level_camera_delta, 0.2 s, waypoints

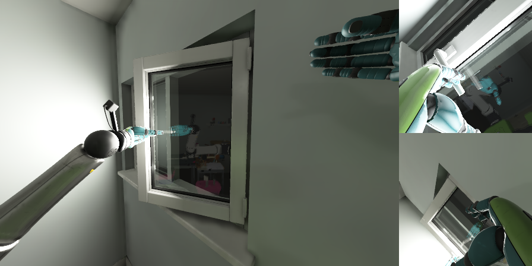R 185 -113 190, -90 -11 43, 44 -31 84, 96, tips 15 -12 123, 21 106 124, 4 106 125, -13 107 122, -28 104 102. L -194 40 555, 68 0 73, 73 4 -68, 96, tips 15 12 123, 21 -106 124, 5 -105 125, -13 -107 122, -28 -104 102. Camera 1517, 0 8 100, 100 0 0

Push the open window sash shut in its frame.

R500500500 L510500540499496498500t500500500m499498500r500500500
